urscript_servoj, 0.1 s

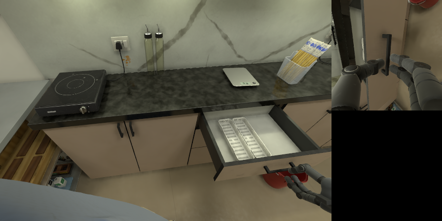R joints 90 82 -119 137 -17 -21 -100, 602 -269 748, 57 49 -66, -50 -43 -75, 11, tips 0 -16 174, 15 17 178, -15 17 178. Torso joints 544. Base. Camera 120 37 1362, 59 39 -71, 55 -83 -1
servoj([1.5722, 1.4268, -2.0719, 2.3853, -0.2982, -0.3657, -1.7377])
rq_move(237)
set_thumb([0.000, -0.016, 0.174])
set_index([0.015, 0.017, 0.178])
set_middle([-0.015, 0.017, 0.178])
set_torso([0.544])
set_base([0.000, 0.000, 0.0000])

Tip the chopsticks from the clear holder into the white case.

servoj([1.5788, 1.4335, -2.0656, 2.3914, -0.3145, -0.3622, -1.7281])
rq_move(217)
set_thumb([0.000, -0.023, 0.176])
set_index([0.015, 0.022, 0.178])
set_middle([-0.015, 0.022, 0.178])
